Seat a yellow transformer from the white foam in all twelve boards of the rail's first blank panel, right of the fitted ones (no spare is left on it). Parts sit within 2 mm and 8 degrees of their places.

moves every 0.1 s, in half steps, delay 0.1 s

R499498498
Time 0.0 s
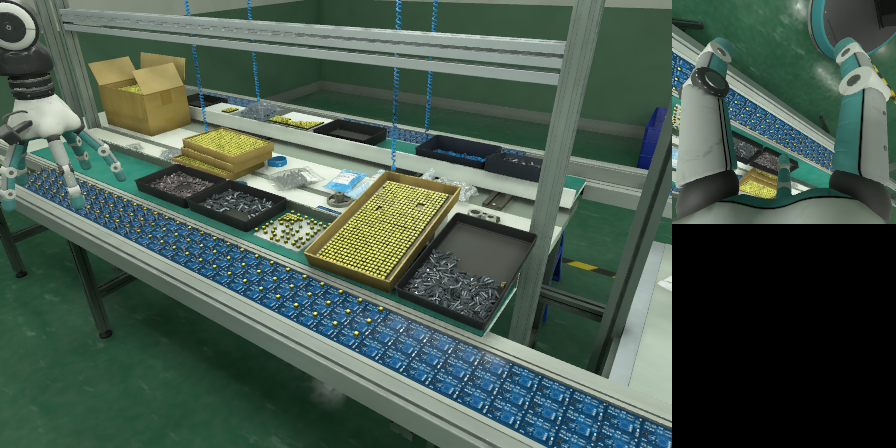C529 R384580438500600500438500579158t500410647i585472647m553573647r447573647l415472647e292510396

Rt500508503i496502502m498497502r503497502l504502502
Rt500537510i482508507m488484507r512485507l518508507
Rt500569507i461516510m475467510r526467510l538517510
Rt500590489i451520507m468457507r533458507l549522507
Rt500577476i454518502m471461502r530462502l545519502
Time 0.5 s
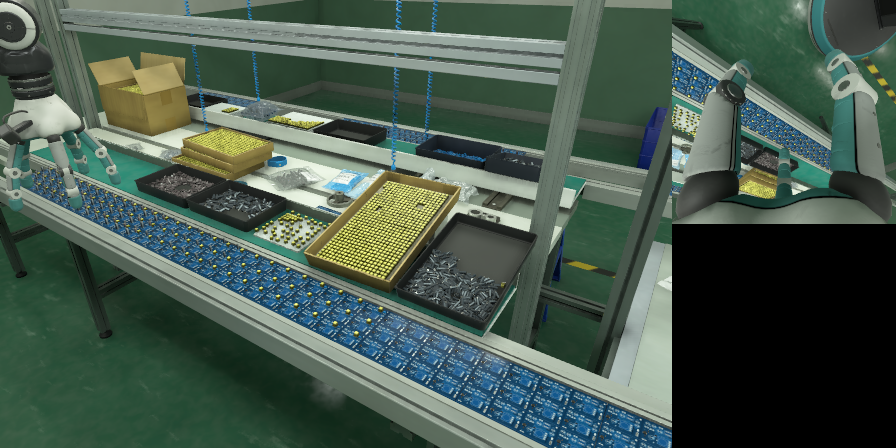C529 R385580438500600500438500579117t500446657i570479653m542559653r458559653l430479653e292510396

Rt500544479i472511499m482476499r519477499l528512499
Ri493503499m496494500r505495500l508503499
Rt500505496i498500499m499498499r501498499l502501499
Rt500497502i491501491m497496491r502495491l510501491
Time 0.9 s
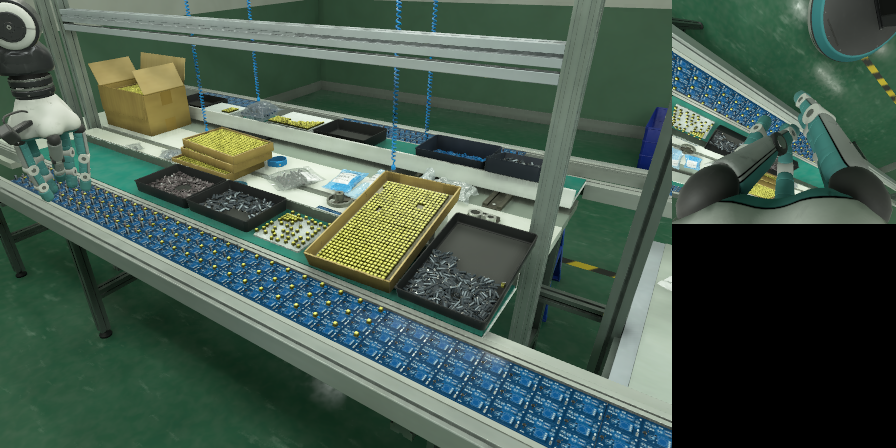C529 R385580438500600500438500579036t500520635i528496656m516524656r486525656l471497656e292510396

Rt500488508i493499475m496494474r503492475l507497475
Rt500484510i499496458m500499459r498498459l501494458
Rt500483510i504496465m504504465r496503465l496494465
Rt500486508i507496481m502506476r497505476l493496478
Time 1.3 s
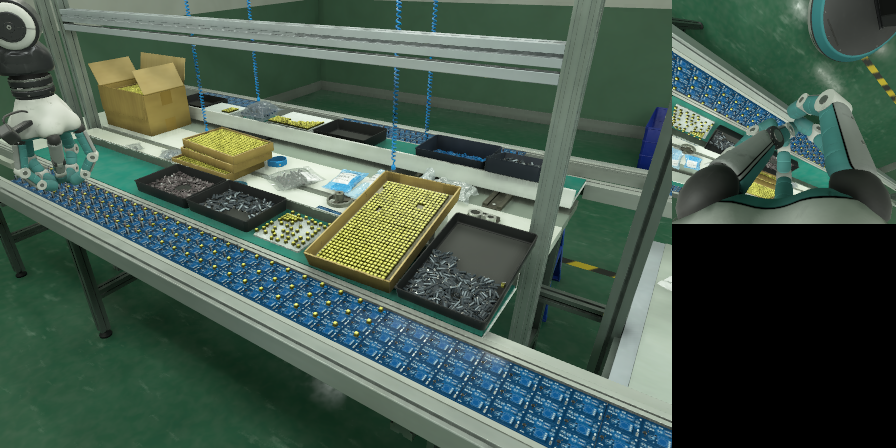C529 R385580438500600500438500579021t500515638i517496631m513516633r487516634l483496631e292510396

Ri505498495m502504493r498504493l494498492
Ri504498497m501502497r498503497
Rt500498501i503499497m500499499r499501497l500500499
Rt500487504m497495502l506502502
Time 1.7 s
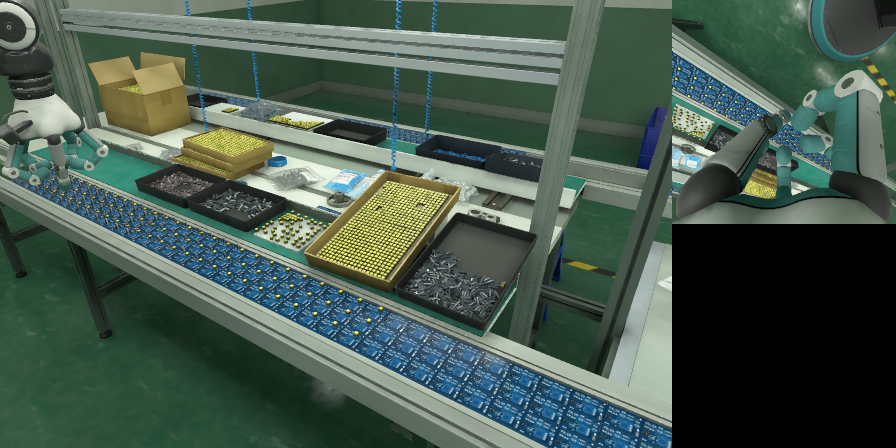C529 R385580438500600500438500579020t500501646i524492611m515521610r485521611l475492609e292510396

Rm496495502l506502502
Rt500487504m496495502l506502502
Rt500487503m496495502l506502502
Rt500487502m496495501l506502501
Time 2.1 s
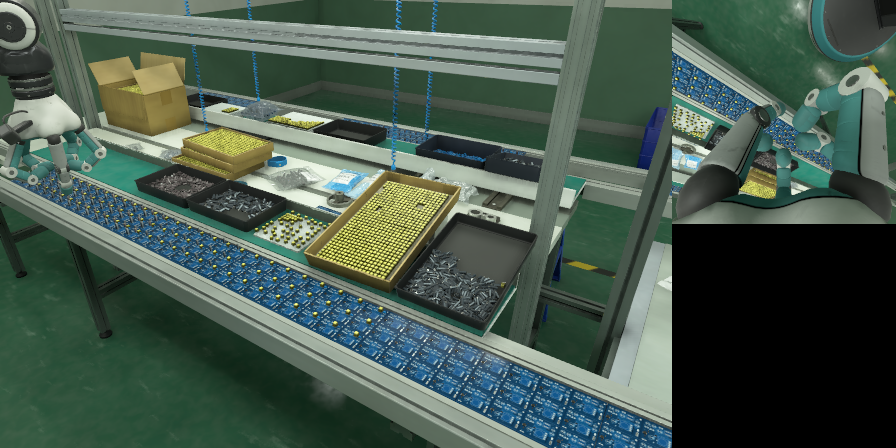C529 R385580438500600500438500579024t500488650i526491609m512517612r484521608l481494611e292510396

Rt500487502m496495501l506502501
Rt500487501m496495501l506502501
Rt500487501m496495501l506502501
Rt500487500m498496502l504501502
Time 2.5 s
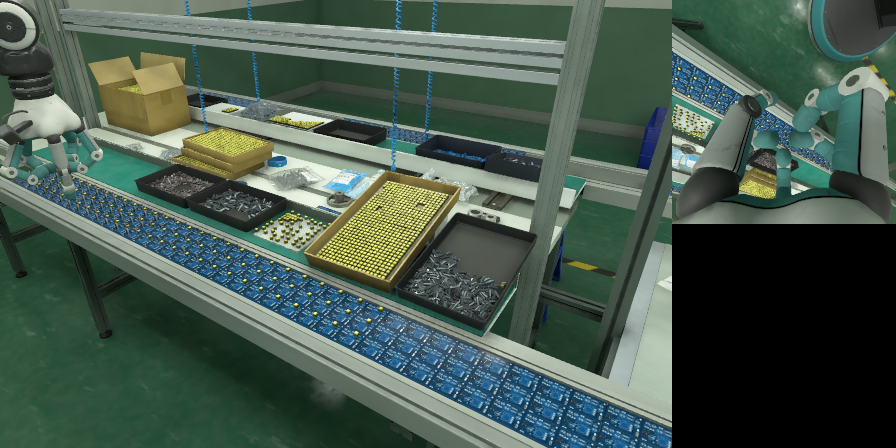C529 R385580438500600500438500579030t500472653i526491609m508511614r484521608l487496613e292510396

Rt500493499m499498503l502501503
Rt500499499m500500504l501500504
Rt500503498m500501505l500500504
Rt500505498m501501505l499500505
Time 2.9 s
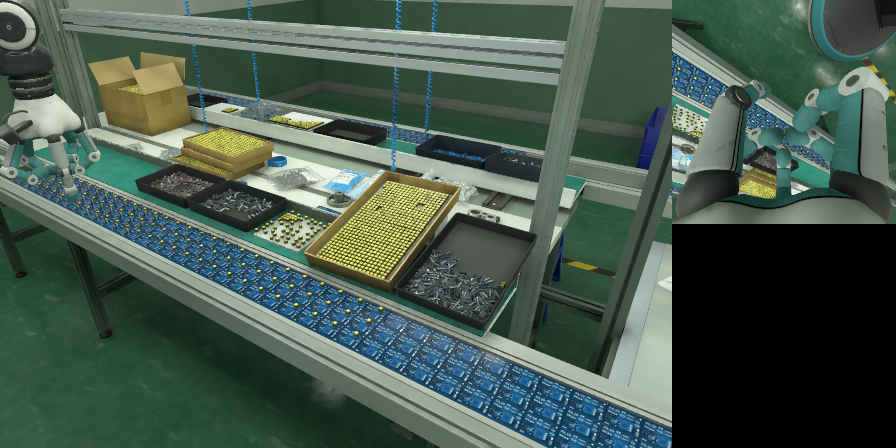C529 R385580438500600500438500579034t500461652i526491609m506508617r484521608l491497617e292510396

Rt500505498m501501505l499499505
Rt500505497m501501505l499499505
R499498496t500504497m501501505l498499505
Rt500504497m501501505l498500505
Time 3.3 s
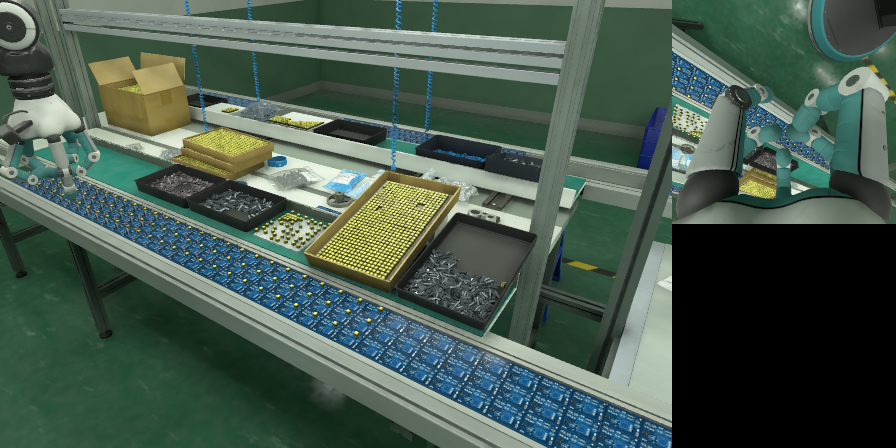C529 R385580438500600500438500579031t500467650i526491609m507509624r484521608l490497623e292510396

Rt500505497m501502505l498500505
Rt500505497m501502505l498499505
Rt500503498m502502505l498499505
Rm502502504l497499504
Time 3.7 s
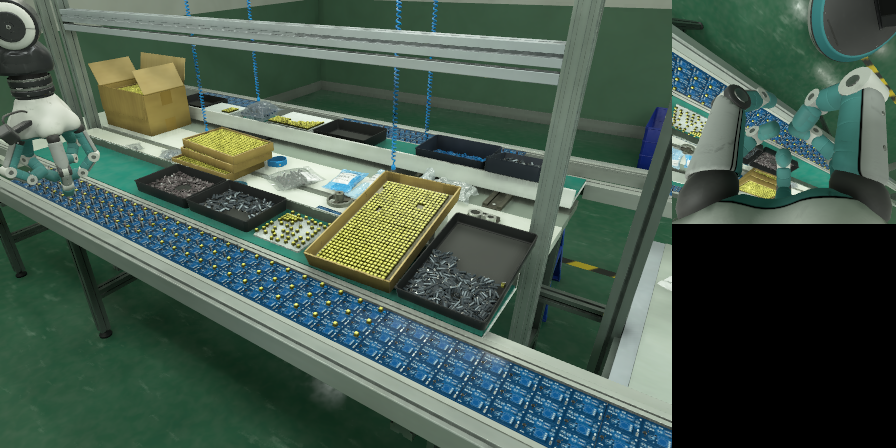C529 R384580438500600500438500579029t500473646i526491609m508511630r484521608l487496629e292510396

Rm502503504l497499504 B504496500
Rm502503504l497499504 B509490500
Rm502503504l497499504 B516484500
Rm502503504l497499504 B522478500
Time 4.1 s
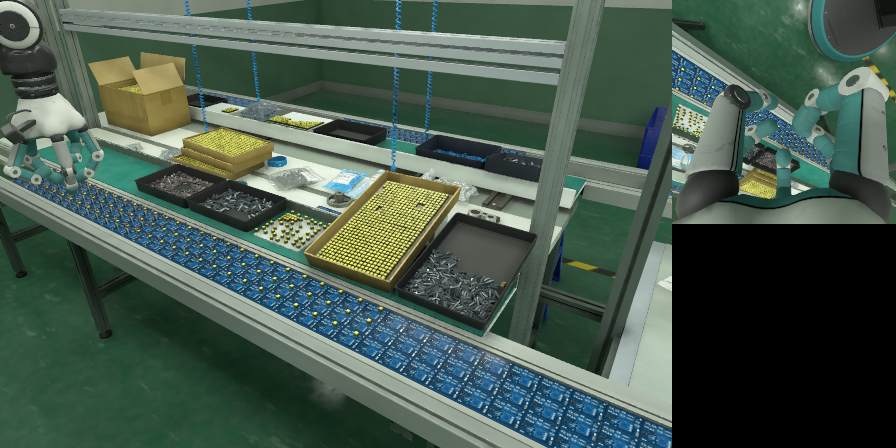C529 R388580438500600500438500579031t500474645i526491609m511515636r484521608l484495635e294510396

Rm502503504l497499504 B528472500
Rm502503504l497499504 B533467500
Rm502503504l497499504 B537462500
Rm502503503l497499504 B541458500
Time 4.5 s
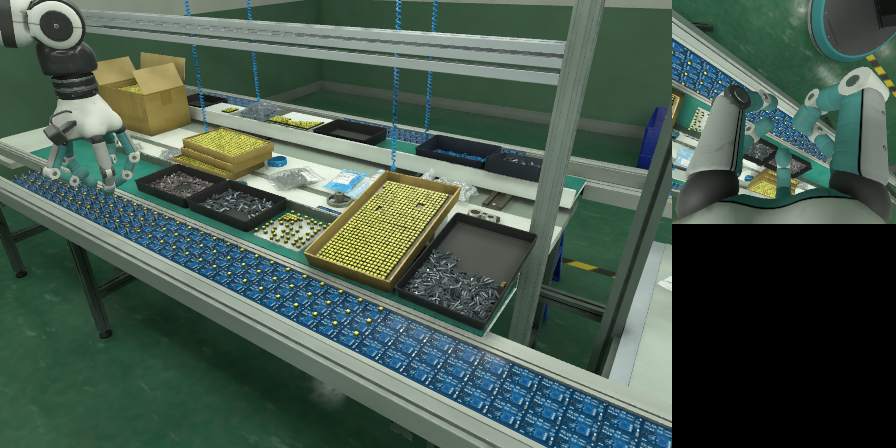C529 R405580435500600500438500579034t500474645i526491609m513518641r484521608l480493640e310510394

Rm502503503l496499504 B545454499
Rm502503503l496499503 B548452499
Rm502503503l496499503 B549450500
Rt500499501 B550449500
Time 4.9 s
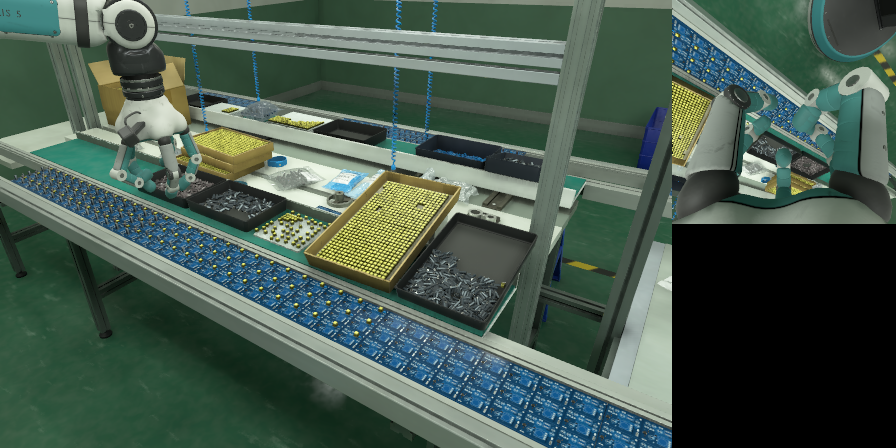C529 R433580432500600500438500579037t500474645i526491609m516522645r484521608l475492645e337510391

Rt500497502 B550449500
B549450500
R498498499 B547452500
B545454500
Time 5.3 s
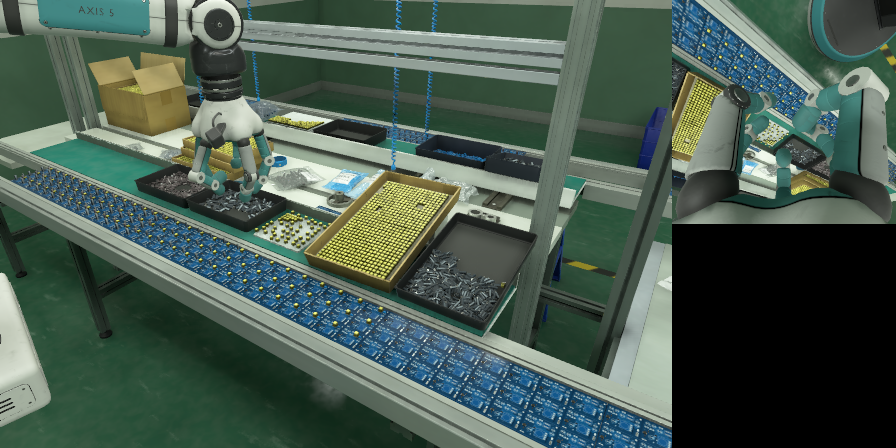C529 R463580428500600500438500579040t500472647i526491609m517523647r484521608l473491646e367510387

B542458500
B538462499
B533466499
B528471500
